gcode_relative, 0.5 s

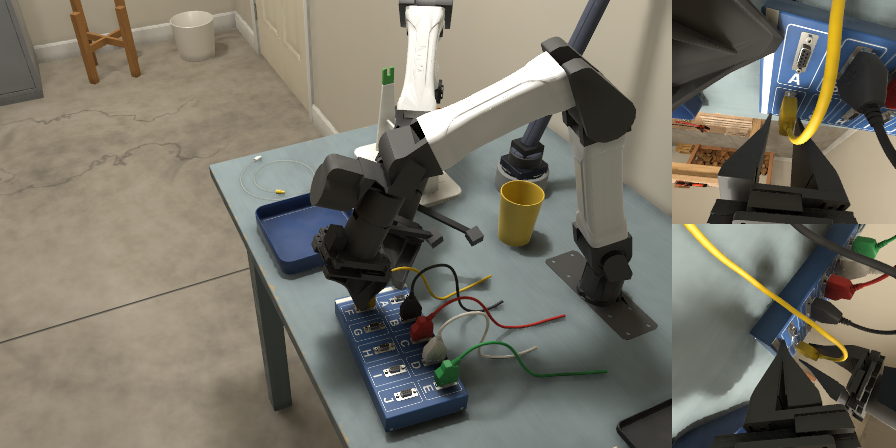R 369 182 45, 64 54 -54, 8 65 75, 0. L 449 201 65, 41 -4 -91, 11 99 0, 30. Camera 737 820 767, -29 -72 -63, -92 40 -2

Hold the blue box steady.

T1 G91 G1 X0.0 Y0.0 Z0.0 A0.0 B0.0 C-0.2 S0.0
T2 G91 G1 X19.7 Y34.5 Z28.3 A0.3 B4.7 C1.7 S30.0
